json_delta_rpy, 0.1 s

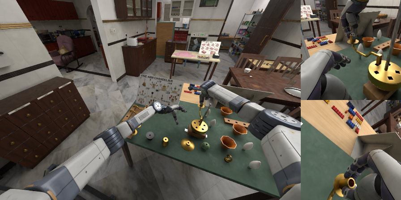R 729 -407 947, -12 -13 -98, 90 -43 -5, 16, tips 15 31 124, 23 61 125, 6 62 126, -10 43 56, -22 42 51. L 614 -224 920, -26 -63 -74, -75 61 -26, 96, tips 15 12 123, 21 -106 124, 4 -106 125, -13 -107 122, -28 -104 102. Base. Head 0 40. Camera 135 0 1476, 77 0 -64, 0 -100 0

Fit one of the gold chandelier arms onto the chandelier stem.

{"right": {"position": {"x": 1.0, "y": 0.6, "z": 0.9}, "rotation": {"roll": 0.0, "pitch": 0.0, "yaw": -0.3}, "grip": 0.01}}
